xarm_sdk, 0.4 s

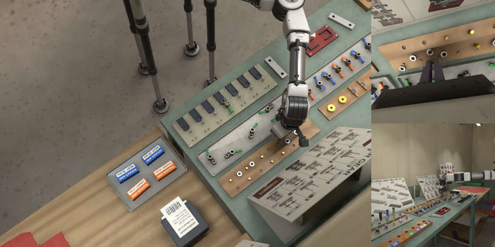R 813 116 887, 0 0 -100, 22 -97 0, 7. Base. Camera 1161 -326 2236, -36 10 -93, 40 92 -5
arm.set_servo_cartesian([812.8, 116.2, 887.2, 179.9, 0.3, 13.0])
arm.set_gripper_position(56)
base.move(0.0, 0.0, 0.0)

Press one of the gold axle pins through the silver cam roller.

arm.set_servo_cartesian([764.0, 85.7, 917.8, 180.0, 0.3, 13.0])
arm.set_gripper_position(1)
